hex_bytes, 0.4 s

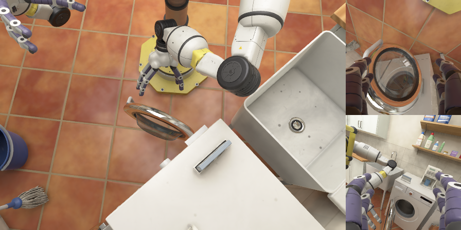R -359 647 476, 89 7 -45, -41 -32 -85, 202, tips 29 -117 235, 29 116 235, -29 116 235, -29 -116 235. L -57 1268 491, -11 84 -52, 93 26 24, 202, tips 29 117 235, 29 -117 235, -29 -117 234, -29 117 235. Camera 1817, 1 97 25, 100 -1 0

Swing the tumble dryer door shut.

8008008008008008000008008008008008008008008008008008008007947A1855800800800000800800800800800800800800800800800800
